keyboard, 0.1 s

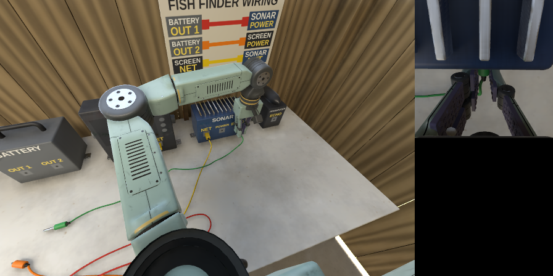R 137 457 476, -2 100 5, 95 1 30, 14. Base. Head -17 47. Camera 1321, 0 73 69, 100 0 0

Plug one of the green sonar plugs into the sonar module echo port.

> a1 w3 x14
